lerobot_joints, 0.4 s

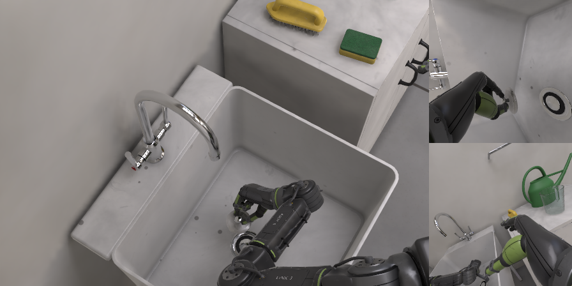R joints 31 21 -4 125 -109 74 -127, 436 -58 1080, -10 92 -39, 97 18 17, 96, tips 15 -12 123, 21 106 124, 4 106 125, -13 107 122, -28 104 102. L joints 26 49 -61 104 -1 -104 59, 385 396 702, -29 62 -73, -90 -43 0, 6, tips 16 -30 124, 16 -59 126, 6 -45 63, -10 -43 57, -22 -42 51. Torso joints 369. Camera -192 525 2373, 43 -6 -90, -22 -98 -4
{"right_j1.pos": 30.7, "right_j2.pos": 21.4, "right_j3.pos": -4.4, "right_j4.pos": 124.9, "right_j5.pos": -108.9, "right_j6.pos": 74.3, "right_j7.pos": -126.9, "right_grip.pos": 100, "right_thumb_x.pos": 14.9, "right_thumb_y.pos": -12.0, "right_thumb_z.pos": 123.1, "right_index_x.pos": 21.1, "right_index_y.pos": 105.6, "right_index_z.pos": 124.2, "right_middle_x.pos": 3.9, "right_middle_y.pos": 106.3, "right_middle_z.pos": 125.3, "right_ring_x.pos": -12.6, "right_ring_y.pos": 106.7, "right_ring_z.pos": 121.6, "right_little_x.pos": -28.2, "right_little_y.pos": 104.3, "right_little_z.pos": 102.2, "left_j1.pos": 26.5, "left_j2.pos": 48.7, "left_j3.pos": -61.1, "left_j4.pos": 104.1, "left_j5.pos": -1.1, "left_j6.pos": -103.8, "left_j7.pos": 59.1, "left_grip.pos": 7, "left_thumb_x.pos": 16.2, "left_thumb_y.pos": -30.4, "left_thumb_z.pos": 124.3, "left_index_x.pos": 15.6, "left_index_y.pos": -58.9, "left_index_z.pos": 125.9, "left_middle_x.pos": 6.4, "left_middle_y.pos": -44.8, "left_middle_z.pos": 63.1, "left_ring_x.pos": -9.9, "left_ring_y.pos": -42.8, "left_ring_z.pos": 56.6, "left_little_x.pos": -21.6, "left_little_y.pos": -41.9, "left_little_z.pos": 51.3, "t1.pos": 369.1}

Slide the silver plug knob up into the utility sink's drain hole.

{"right_j1.pos": 30.8, "right_j2.pos": 21.4, "right_j3.pos": -4.4, "right_j4.pos": 124.8, "right_j5.pos": -108.9, "right_j6.pos": 74.3, "right_j7.pos": -126.8, "right_grip.pos": 100, "right_thumb_x.pos": 14.9, "right_thumb_y.pos": -12.0, "right_thumb_z.pos": 123.1, "right_index_x.pos": 21.1, "right_index_y.pos": 105.6, "right_index_z.pos": 124.2, "right_middle_x.pos": 3.9, "right_middle_y.pos": 106.3, "right_middle_z.pos": 125.3, "right_ring_x.pos": -12.6, "right_ring_y.pos": 106.7, "right_ring_z.pos": 121.6, "right_little_x.pos": -28.2, "right_little_y.pos": 104.3, "right_little_z.pos": 102.2, "left_j1.pos": 22.1, "left_j2.pos": 46.1, "left_j3.pos": -62.1, "left_j4.pos": 99.3, "left_j5.pos": -3.5, "left_j6.pos": -102.2, "left_j7.pos": 64.9, "left_grip.pos": 0, "left_thumb_x.pos": 16.8, "left_thumb_y.pos": -38.3, "left_thumb_z.pos": 122.1, "left_index_x.pos": 16.6, "left_index_y.pos": -50.5, "left_index_z.pos": 122.7, "left_middle_x.pos": 6.4, "left_middle_y.pos": -44.8, "left_middle_z.pos": 63.0, "left_ring_x.pos": -10.0, "left_ring_y.pos": -42.8, "left_ring_z.pos": 56.6, "left_little_x.pos": -21.2, "left_little_y.pos": -41.9, "left_little_z.pos": 51.4, "t1.pos": 368.3}
